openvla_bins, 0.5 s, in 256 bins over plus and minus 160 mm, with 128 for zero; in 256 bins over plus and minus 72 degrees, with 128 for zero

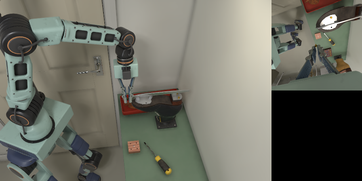R -36 33 992, 3 81 58, 99 -9 7, 8. Base. Camera 1891, 0 -65 -76

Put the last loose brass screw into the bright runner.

128 128 128 128 128 128 11 192 165 128
